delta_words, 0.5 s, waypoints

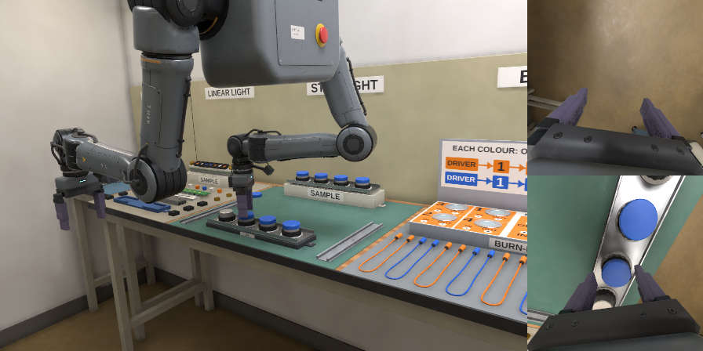R -81 383 1268, 0 100 0, -18 0 -98, 67. L -501 318 1054, 0 100 0, -58 0 -81, 94. Base. Camera 450, -1 21 98, 100 6 0

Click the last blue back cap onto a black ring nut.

R right 8 up 13 away 189 ccw 7 L right 0
